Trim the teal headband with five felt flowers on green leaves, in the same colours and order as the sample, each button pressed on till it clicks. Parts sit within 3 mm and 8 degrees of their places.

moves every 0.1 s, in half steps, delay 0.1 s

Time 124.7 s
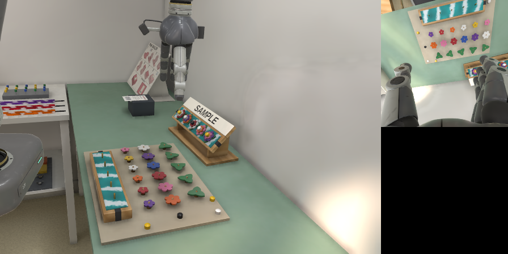C522 R494559472500600500487500599152t500408676i530590678m500590678r470590678e407479427

hold
Ri500503499r500503499
Ri500513494r500513494
Ri500520490r500520490
Ri500528483r500528483
Ri500522485r500522485
Ri500512491r500512491
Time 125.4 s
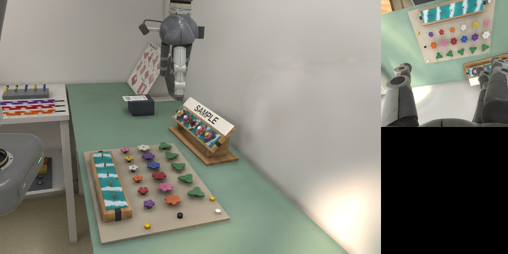C522 R494559472500600500487500599152t500407676i530615665m500590678r470615665e407479427

Ri500506495r500506495
Ri500503497r500503497
hold
Ri500503498r500503498 B495500500
Ri500504496r500504496 B481500500
Ri500503497r500503497 B466500500
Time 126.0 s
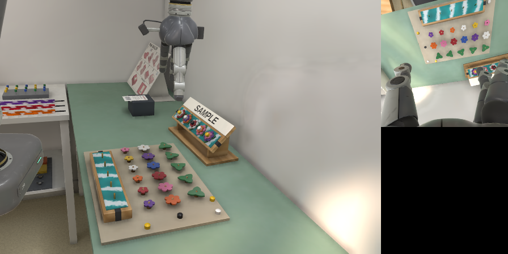C522 R493559472500600500487500599152t500407676i530623659m500590678r470623659e406479427

Ri500501499r500501499 B458500500
B460500500
B471500500
B487500500
hold
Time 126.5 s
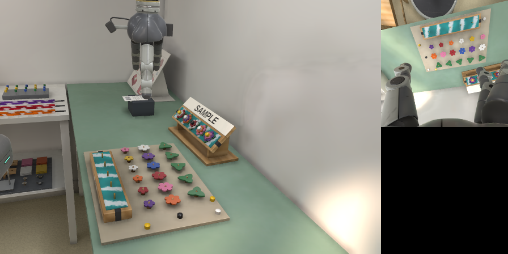C522 R474558469501600500487500599152t500407676i530625657m500590678r470625657e387479425

hold
hold
hold
R503506500500504500500t500508500m500492500
R507514503500508500500t500512500m500488500
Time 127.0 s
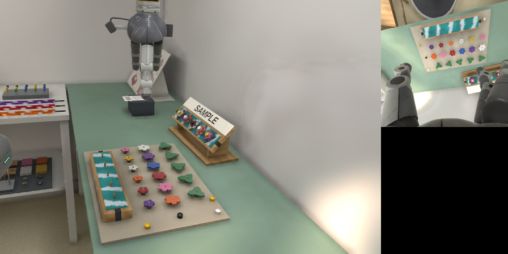C522 R474559469500600500488500599152t500408676i530625657m500590678r470625657e387479425

R511520505500514500500t500511500m500489500
R512524506500518500500t500509499m500490499
R516532508500522500500t500507499m500489499
R519538509502526499500t500507500m500489500
R521540509502530499500t500507500m500488500
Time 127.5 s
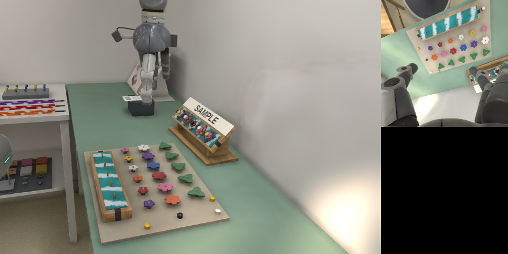C522 R478566471500600500504500600123t500423676i530625657m500570678r470625657e391480426

R520540508502530499500t500507500m500488500
R521542509502530499500t500508500m500488500
R520542511502530499500t500508499m500488500
R520542511502530499500t500508499m500488500
R521542509502530499500t500509500m500488500
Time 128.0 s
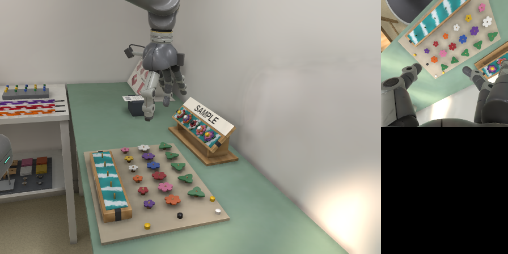C522 R484577474500600501533499594096t500434676i530625657m500553678r470625657e398483430

R521542509502530499500t500509500m500488500
R521542509502530499500t500510500m500489500
R520542508502530499500t500510500m500495500
R520542508500530497500t500510500m500496500
R520542511499530498500t500512500
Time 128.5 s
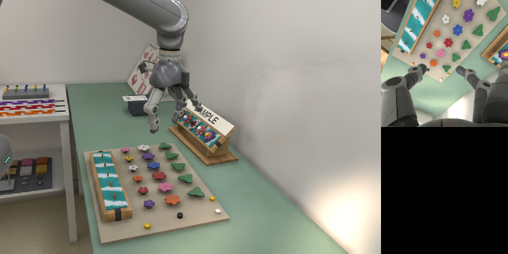C522 R490589476501600501560499580069t500446676i530625657m500539678r470625657e405487434

R520542511500530500500t500512500
R520544511502530499500t500501500m500498500
R519542509502530499500t500505499i500497502m500489498r500497502
R519540509502530499500t500503500i500501500m500499500r500501500
R521542509500530497500t500505500i500501499m500502500r500501499
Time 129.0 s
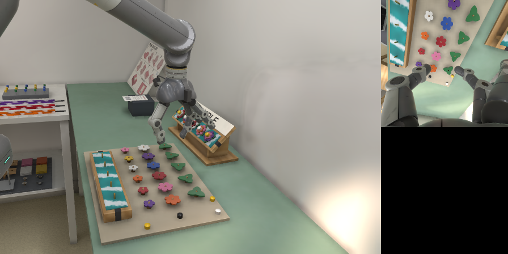C522 R495601479501600501580499559052t500456676i530623658m500532677r470623658e412492439

R520544511500530497500t500502500i500502499m500502500r500502499
R519542509500530497500t500503500m500503500
R519542506502530499500
R519544509502530499500
R519544509500530497500
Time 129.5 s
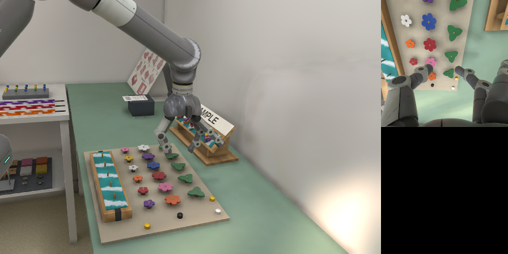C522 R500613482502600501594498533052t500460676i530625657m500536678r470625657e419498444

R517544510500530497500
R516542508502528499500
R515540507502526499500
R511534505500522497500
R507528503499518498500
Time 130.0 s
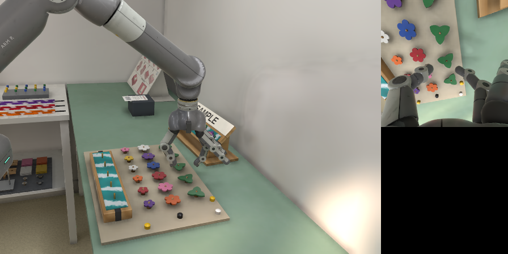C522 R505625484503600500600497507052t500461676i530625657m500536678r470625657e424505450

R503520500
R500516500
R500508500502500499500
R500502500
hold
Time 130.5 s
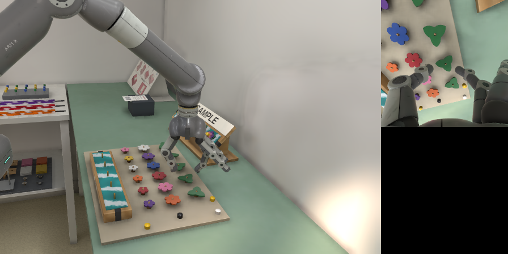C522 R506630484504600500600496500052t500461676i530625657m500536678r470625657e426507452

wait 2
R499520498
R499538498
R499540498
R500528500t500504500m500497500
R500516500t500505500m500496500
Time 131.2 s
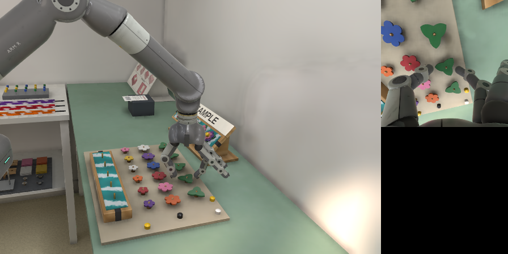C522 R505636484504600500600496500052t500461676i530625657m500536678r470625657e428510453

R500508500t500505500m500496500
R499504498t500505500m500496500
Rt500499500m500496500
Rt500501500m500500501
Rt500503499i500499501m500495499r500499501
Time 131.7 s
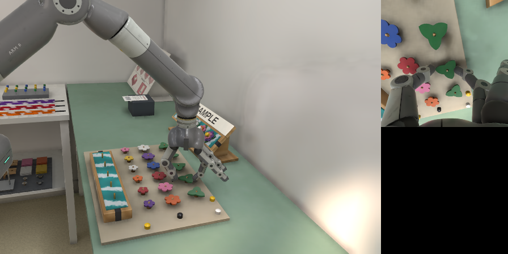C522 R505638484504600500600496500043t500465676i530625657m500532678r470625657e429511454

R500498500t500507499i500495504m500491498r500495504
R500480500t500508498i500491507m500488497r500491507
R494460499i500492506r500492506
R468454493500494500500t500509498i500492506m500488497r500492506
R440462488500488500500i500492505r500492505
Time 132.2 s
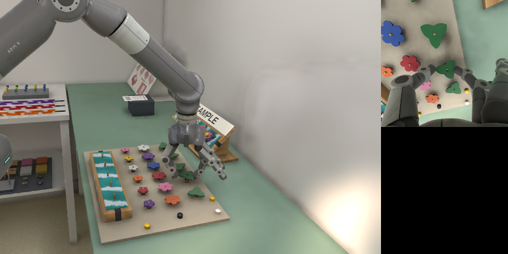C522 R505634484504600500600496500041t500466676i530617663m500531678r470617663e427508453

R415470484500486500500i500492505r500492505
R401476481498484501500i500492505r500492505
R395480479498482501500i500492505r500492505
R393484480498482501500i500492505r500492505
R393486480500482503500i500492504r500492504
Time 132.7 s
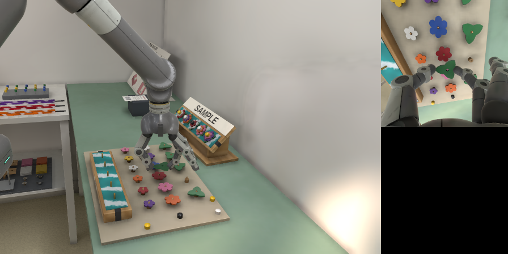C522 R482626479504600501599495514041t500467676i530606671m500531678r470606671e411493445

R395486479500482503500i500492504r500492504
R395488479500482503500
R396490480498482501500
R415496484498486501500
R439504487500490503500
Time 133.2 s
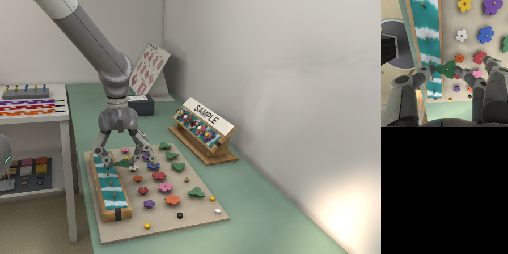C522 R453622473504600502595495531041t500467676i530596676m500531678r470596676e392482435

R468510493500494503500
R490512500
R498510501
hold
R502500499
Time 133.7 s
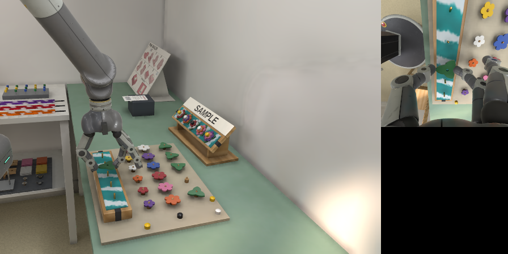C522 R444624472504600501593496536041t500467676i530595676m500531678r470595676e389481433

hold
hold
hold
hold
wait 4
R498510501500502500500
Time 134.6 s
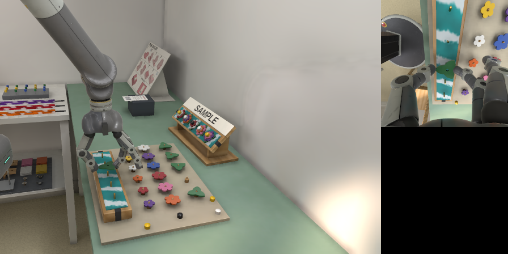C522 R444624472503600501593496536041t500467676i530595676m500531678r470595676e389481433

R498522501
R498522501500502500500
R498518501t500506499m500491498
R499512498t500502500m500497500
R500506500t500499500m500501500
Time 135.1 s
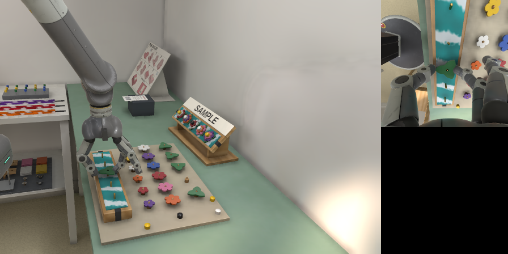C522 R444629472503600501594496535041t500467676i530595676m500531678r470595676e392482436

Rt500498500m500502500
R500500500t500497500m500503500
Rt500496500m500503500
Rt500497500i500502499r500502499
Ri500515492r500515492
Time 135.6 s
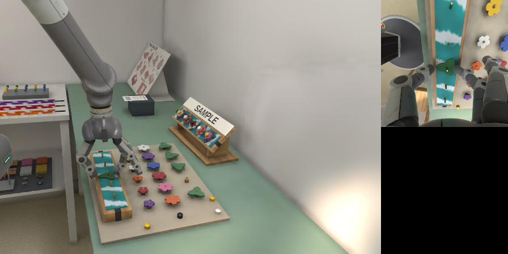C522 R444630472503600501594496535048t500463676i530595676m500535678r470595676e392482436

R500498500i500517491r500517491
R501490502500498500500t500499500i500519488m500501500r500519488
R506480505500496500500i500515489r500515489
R519480521500488500500i500512491r500512491
R536486538500480500500i500508493r500508493
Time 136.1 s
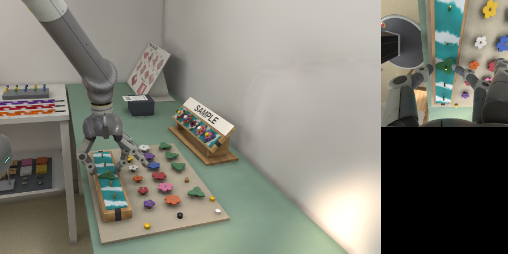C522 R445627473504600502593496537051t500462676i530618662m500536678r470618662e391482435

R550492550498472501500
R557492557500468500500i500502498r500502498
R560494561500468500500i500503497r500503497
R560496561500466500500i500503497r500503497
R560498561502466499500i500505496r500505496
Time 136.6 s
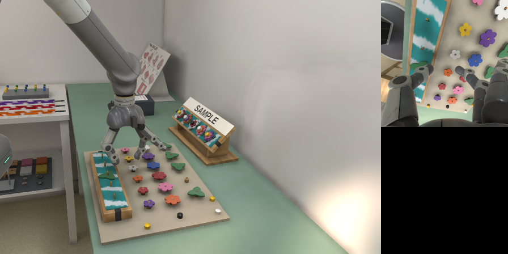C522 R460625488502600502579497562051t500462676i530621661m500536678r470621661e400487442

R560498561502468499500
R560498561502468499500i500505496r500505496e541536534
R560502561502468499500i500504496r500504496e541538534
R559504563502468499500i500502498r500502498e545542529
R560504561502466499500
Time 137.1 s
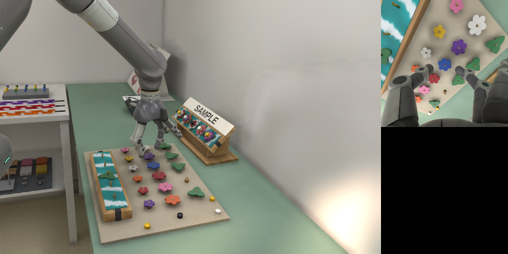C522 R476625505501600503555497583051t500462676i530624657m500536678r470624657e413496450

R560508561502466499500
R557512557502468499500
R545516547502474499500
R529520531500482497500
R513518515500490497500
